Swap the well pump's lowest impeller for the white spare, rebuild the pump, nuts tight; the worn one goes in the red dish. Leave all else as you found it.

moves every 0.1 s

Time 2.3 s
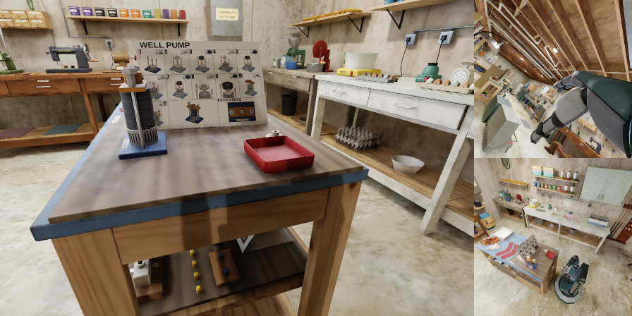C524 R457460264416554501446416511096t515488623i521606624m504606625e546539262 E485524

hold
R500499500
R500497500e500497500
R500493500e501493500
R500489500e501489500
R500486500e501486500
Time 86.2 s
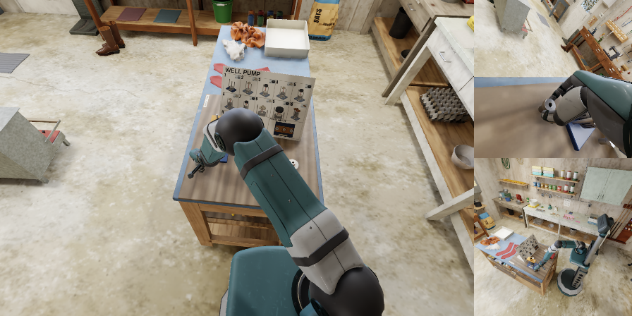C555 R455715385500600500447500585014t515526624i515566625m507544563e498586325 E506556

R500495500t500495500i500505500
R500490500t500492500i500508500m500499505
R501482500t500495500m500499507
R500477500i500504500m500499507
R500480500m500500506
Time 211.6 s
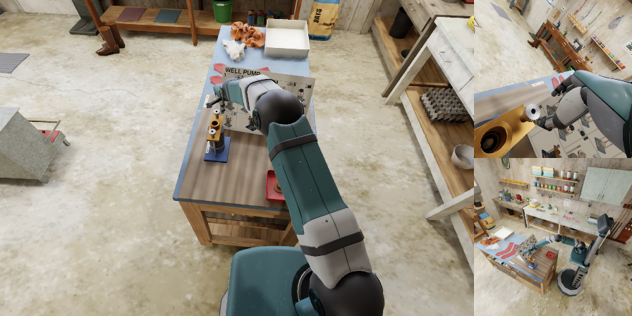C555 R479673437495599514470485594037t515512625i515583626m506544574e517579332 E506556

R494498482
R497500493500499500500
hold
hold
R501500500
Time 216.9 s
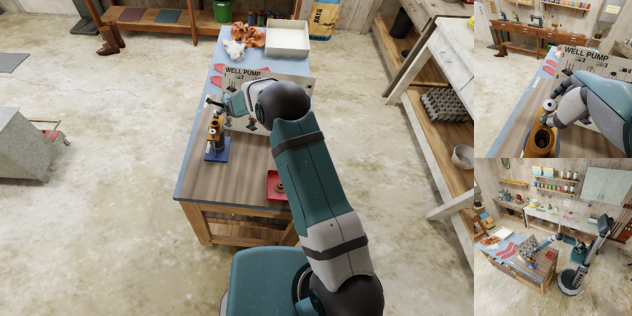C555 R476674429454588513525499597027t514518624i515575625m506544567e518574329 E506556

R495497503497467468500m500500506
R495498501501463469500i500499500m500500504
R495499499505461470500
R495500498509460472500
R495500497513459473500
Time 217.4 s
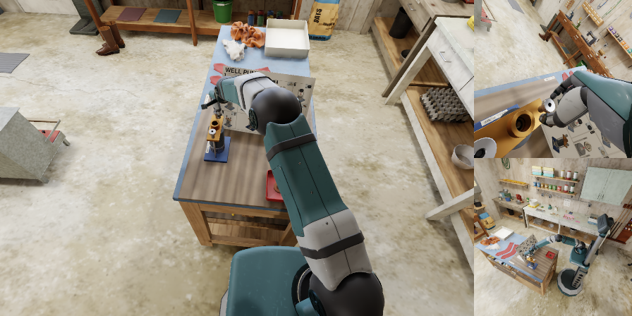C555 R476674429500600501467499594025t515519625i515575626m506543573e515578330 E506556

R496500496518461475500
R497501494521464477500
R498502494524468479500
R499504494526472481500
R499504495527478484500
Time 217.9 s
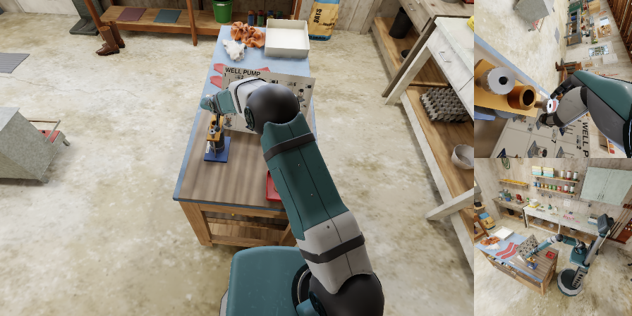C555 R475674428529582550414499551025t515519625i515575626m506543574e512573327 E506556

R500504495526483487500
R501502497517490492500
hold
hold
hold
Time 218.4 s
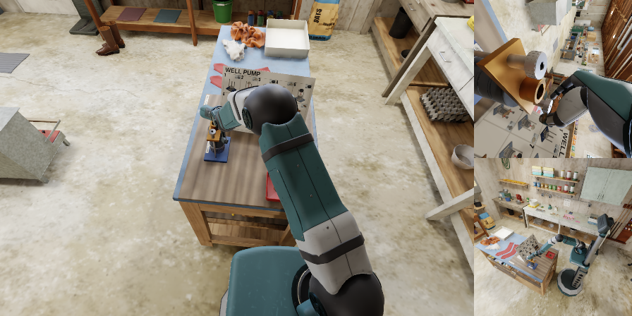C555 R475674428528563573407500536025t515519625i515575626m506543574e511573327 E506556

R501500500t500507500i500493500
Rt500513500i500487500
Rt500513500i500487500
Rt501505499i501496499
Rt501509497i501492497m500501499
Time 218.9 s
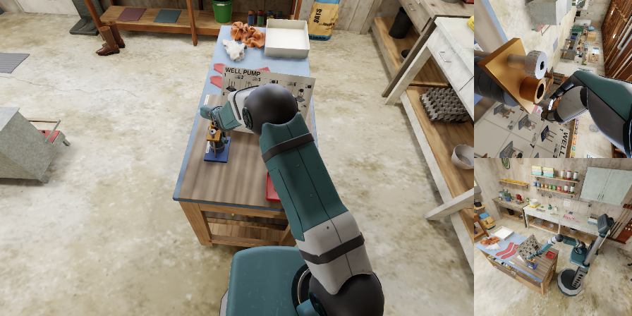C555 R475674428528563573407500536013t515527625i515566626m506543574e512573327 E506556

Rt502515495i503486495m500500497
Rt502517495i503484495
R499500499t502517495i503484495m500500497
Ri502484495m500500497
Rm500500497
R499500498m500500497
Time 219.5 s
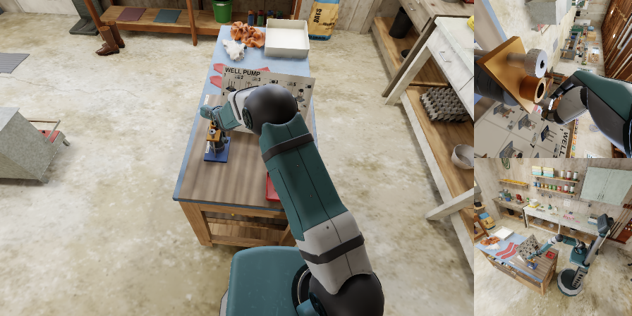C555 R475674428528563573407500536011t515528624i516565625m506543569e511574327 E506556

R499499499498501501500
R499498501489506505500t502517495m500500497
R499497502479513510500
R499496504473519514500
R499496505472524517500m500501498
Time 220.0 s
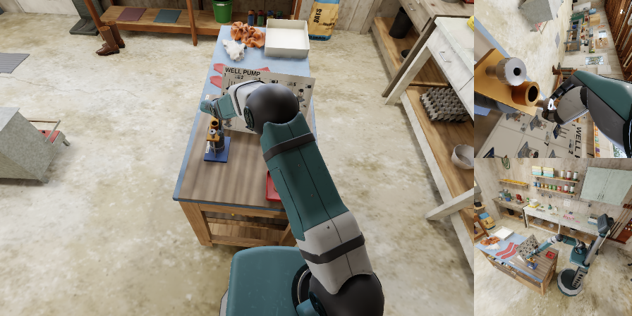C555 R475674429529581550414499551011t514528624i516564625m506543565e512573327 E506556

R500496505474530520500
R501497505477534522500
R502497504480538525500
R503498503484540526500t506518495i502486496m500501499
R504499502488541528500
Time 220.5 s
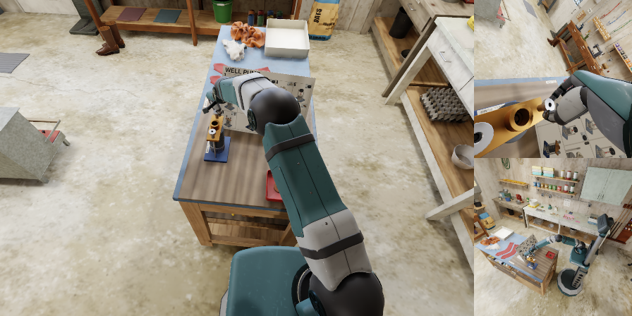C555 R476674429505600503459499591011t512528624i516564625m506545563e514578330 E506556

R505499501492541530500
R506500500497539531500
R505501499501536532500
R505502497505532533500
R504502497507527532500
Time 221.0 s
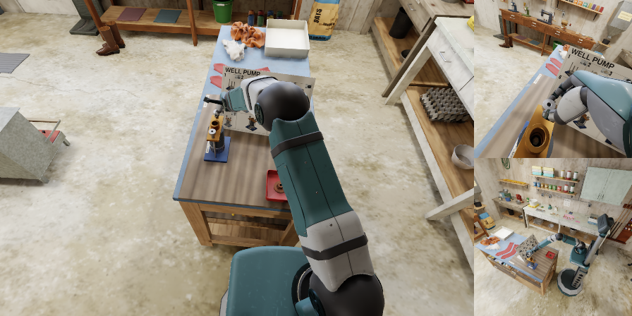C555 R476674429454588512524499597011t513529624i516564625m506545563e518574329 E506556

R503503497510522530500
R503503497511517527500
R502502498508510518500
hold
Rt506515496i501487496
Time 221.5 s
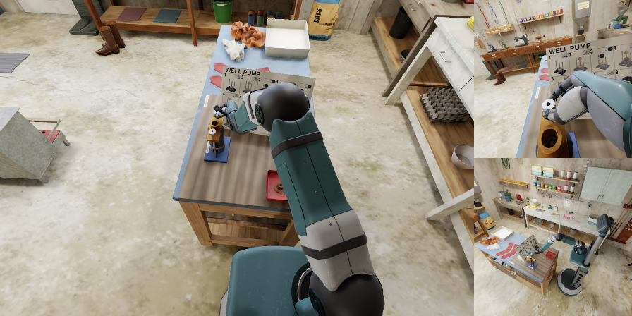C555 R477674428432563537547500588011t514529624i516565625m506545563e518575330 E506556

Rt506516495i502485495
Rt504512497i501489497
R500500501t501504499i501496499
Rt499499500i500501500
Rt500497500i501503500
R500499501t500496500i500505500
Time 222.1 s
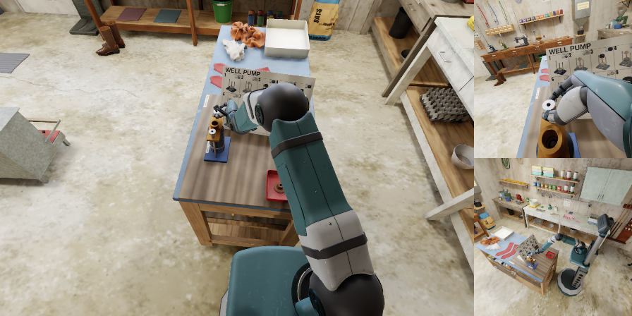C555 R477674429431563537547500588015t513526624i516566625m506545563e518575330 E506556

R501494500t501483500i500518500m500499505
R501487499t502475500i500524500m500498507
R502478497500499498500t501480500i500519500m500498507
R503472492499497494500m500500506
R506471482499492486500m500500505
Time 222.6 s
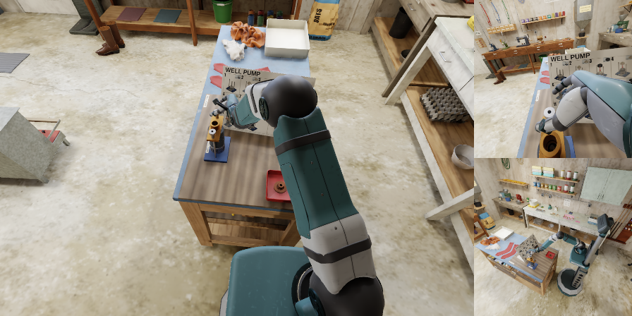C555 R478665426434567534545498589049t515503624i515590626m506543571e519568327 E506556

R508474472498487478500
R510477466497483473500
R511478462497480472500
R511479461497478471500
R511480460496476472500
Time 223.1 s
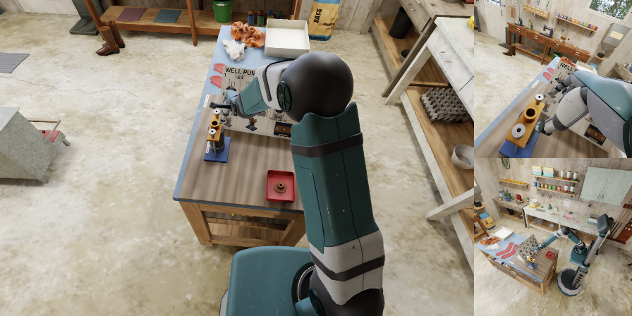C555 R485654407465592514509488599049t515503624i515590625m506543574e523550313 E506556

R510481462496476474500
R509483464496477476500
R507486470496480481500
R505489476496483485500
R504493483497488489500
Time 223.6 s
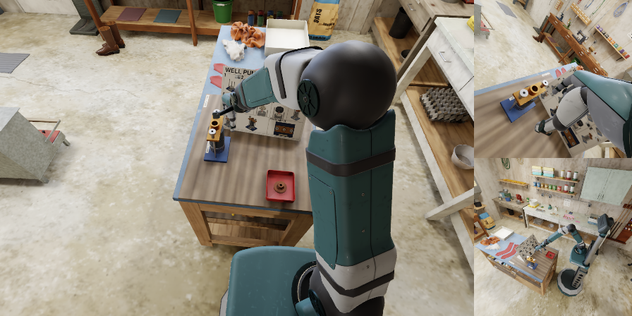C555 R490647391496600501472498596049t515503624i515590625m506543574e526539301 E506556

R502496490498492494500
R501498495499497497500
hold
R500500500
R500500500500500500500
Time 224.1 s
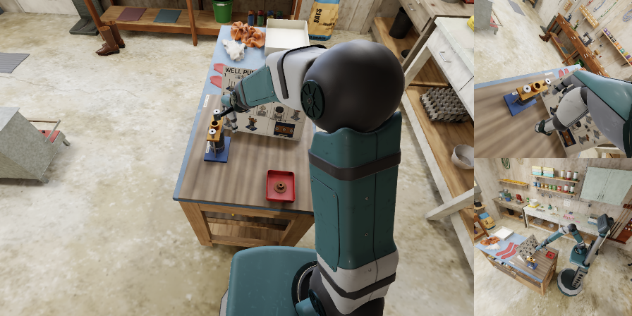C555 R491646389500600500467500595049t515503624i515590625m506543574e526538299 E506556

R500500500
hold
hold
hold
hold
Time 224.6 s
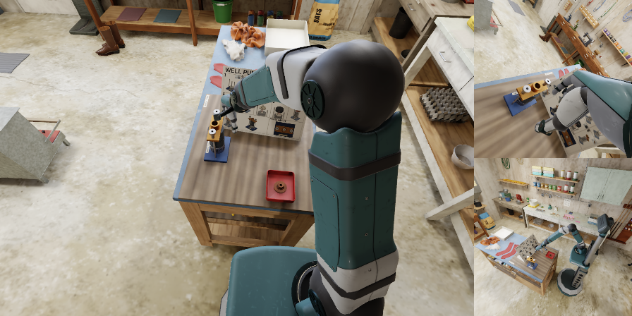C555 R491646389500600500467500594049t515503624i515590625m506543574e526538299 E506556

done
